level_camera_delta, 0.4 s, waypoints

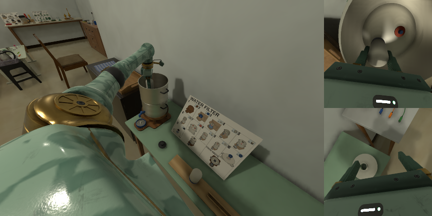R 547 483 -303, 60 80 -8, -12 -1 -99, 110. L -84 439 679, 1 100 1, -1 1 -100, 49. Base. Head 52 44. Camera 731, 0 70 71, 100 0 0

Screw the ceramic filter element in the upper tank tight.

R500500500 L502503502500551500490 B500500500
